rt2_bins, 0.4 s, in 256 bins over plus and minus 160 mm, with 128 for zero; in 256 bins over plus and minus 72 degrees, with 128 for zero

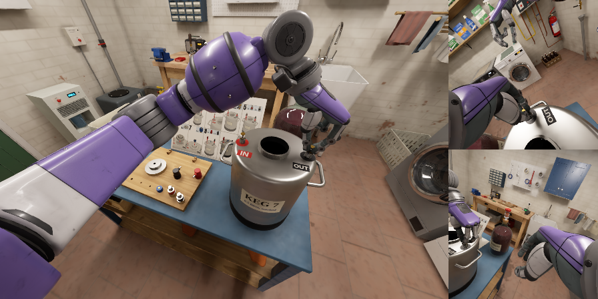R 435 -314 392, 17 32 -93, 97 10 21, 20, tips 15 29 125, 24 64 125, 6 64 125, -10 40 66. L 484 -82 296, 0 -3 -100, -8 100 -3, 2, tips 15 -39 125, 24 -54 125, 6 -58 126, -11 -43 56. Base. Head 18 43. Camera 177 26 521, 70 23 -68, 32 -95 0

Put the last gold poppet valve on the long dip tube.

0 128 128 128 128 128 128 202 128 128 128 128 128 128 128 128 128 128 128 128 128 128 128 128 128 128 241 129 137 130 129 124 129 128 121 130 128 128 128 128 128 128 128 128
